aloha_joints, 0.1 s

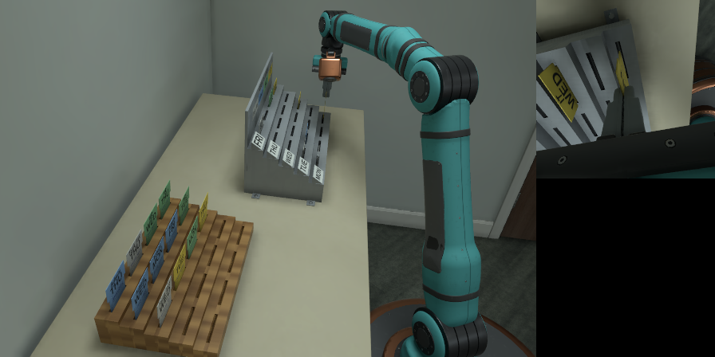R joints 66 21 77 4 89 -153, 385 -707 163, 1 14 -99, -100 6 0, 0. Base. Camera 473 739 812, 5 -82 -58, -99 -9 4
[1.158, 0.360, 1.349, 0.061, 1.553, -2.672, 0.00, 0.000, 0.000, 0.000]

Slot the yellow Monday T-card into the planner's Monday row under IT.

[1.160, 0.370, 1.343, 0.060, 1.545, -2.674, 0.00, 0.000, 0.000, 0.000]
